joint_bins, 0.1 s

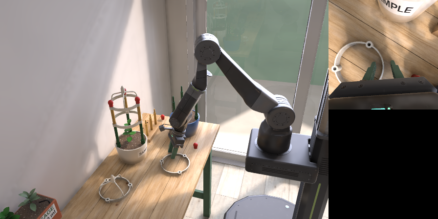R joints -16 52 98 25 14 -43, 539 95 18, 25 17 -95, 58 -82 0, 42. Torso joints 460. Base. Camera 110 1185 988, 33 -79 -52, -94 -34 -7

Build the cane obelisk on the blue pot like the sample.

128 128 128 127 128 130 4 128 128 128 128
